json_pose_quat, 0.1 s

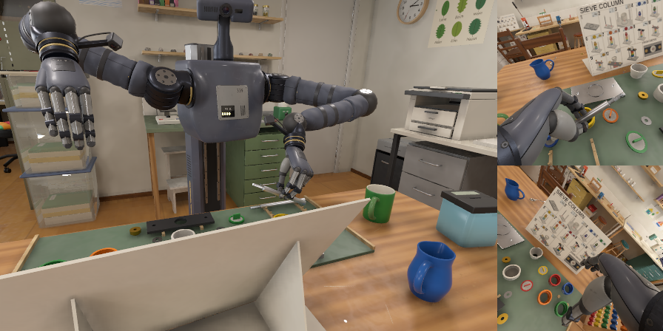R 386 -473 300, 0 0 -100, 100 0 0, 96, tips 15 -12 123, 21 106 124, 4 106 125, -13 107 122, -28 104 102. L 431 -24 100, -6 -44 -90, -99 12 0, 9, tips 15 -35 124, 23 -59 125, 7 -60 125, -10 -42 56, -22 -42 51. Base. Camera 977 -500 411, -79 53 -31, 55 84 2
{"right": {"position": [0.386, -0.473, 0.300], "rotation": [0.001, -0.707, -0.707, 0.000], "gripper": 0.096, "thumb": [0.015, -0.012, 0.123], "index": [0.021, 0.106, 0.124], "middle": [0.004, 0.106, 0.125], "ring": [-0.013, 0.107, 0.122], "little": [-0.028, 0.104, 0.102]}, "left": {"position": [0.431, -0.024, 0.100], "rotation": [0.171, 0.648, -0.727, 0.149], "gripper": 0.009, "thumb": [0.015, -0.035, 0.124], "index": [0.023, -0.059, 0.125], "middle": [0.007, -0.060, 0.125], "ring": [-0.010, -0.042, 0.056], "little": [-0.022, -0.042, 0.051]}, "base": [0.000, 0.000, 0.000]}

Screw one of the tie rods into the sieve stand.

{"left": {"position": [0.443, -0.044, 0.114], "rotation": [0.226, 0.645, -0.700, 0.208], "gripper": 0.000, "thumb": [0.017, -0.049, 0.119], "index": [0.023, -0.051, 0.122], "middle": [0.006, -0.053, 0.122], "ring": [-0.010, -0.044, 0.056], "little": [-0.021, -0.042, 0.050]}}
